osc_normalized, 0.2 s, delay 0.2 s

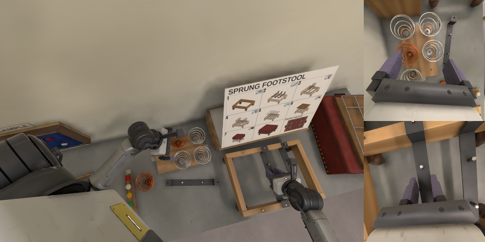R 493 -239 106, 33 44 -83, 80 -61 0, 30. L 283 155 199, 35 -45 -82, -79 -61 0, 94. Base. Camera 201 36 873, 26 23 -94, 66 -75 0

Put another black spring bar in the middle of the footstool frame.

[-0.002, 0.001, -0.004, 0.000, 0.000, 0.000, 0.03, 0.000, 0.000, 0.000, 0.000, 0.000, 0.000, -1.00, 0.000, 0.000, 0.000]
